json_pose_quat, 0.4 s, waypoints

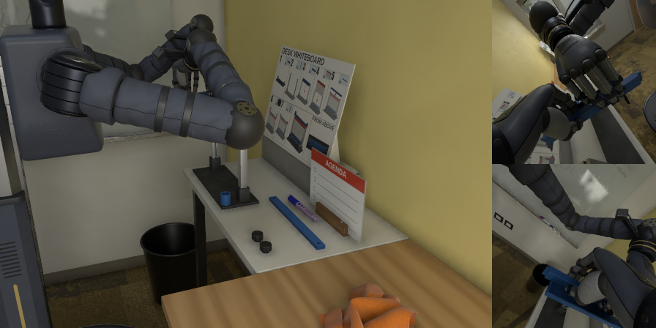R 369 94 274, 0 27 -96, -1 96 27, 9, tips 16 32 124, 22 55 126, 5 56 125, -12 58 121, -27 51 109. L 460 94 277, -1 -20 -98, 5 98 -20, 9, tips 16 -33 124, 22 -58 125, 4 -57 125, -12 -57 121, -27 -54 109. Camera 19 -1165 571, 37 85 -36, 92 -40 0
{"right": {"position": [0.369, 0.094, 0.274], "rotation": [0.003, -0.003, 0.990, 0.138], "gripper": 0.009, "thumb": [0.016, 0.032, 0.124], "index": [0.022, 0.055, 0.126], "middle": [0.005, 0.056, 0.125], "ring": [-0.012, 0.058, 0.121], "little": [-0.027, 0.051, 0.109]}, "left": {"position": [0.460, 0.094, 0.277], "rotation": [0.004, -0.028, -0.995, 0.099], "gripper": 0.009, "thumb": [0.016, -0.033, 0.124], "index": [0.022, -0.058, 0.125], "middle": [0.004, -0.057, 0.125], "ring": [-0.012, -0.057, 0.121], "little": [-0.027, -0.054, 0.109]}}

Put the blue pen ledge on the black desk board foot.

{"right": {"rotation": [0.002, -0.002, 0.990, 0.139], "gripper": 0.000, "thumb": [0.017, 0.059, 0.114], "index": [0.020, 0.040, 0.119], "middle": [0.005, 0.048, 0.121], "ring": [-0.012, 0.053, 0.120]}, "left": {"position": [0.459, 0.094, 0.278], "rotation": [0.005, -0.027, -0.995, 0.099], "gripper": 0.012, "thumb": [0.016, -0.031, 0.124], "index": [0.021, -0.060, 0.125], "middle": [0.004, -0.059, 0.125], "ring": [-0.012, -0.060, 0.121], "little": [-0.027, -0.055, 0.109]}}
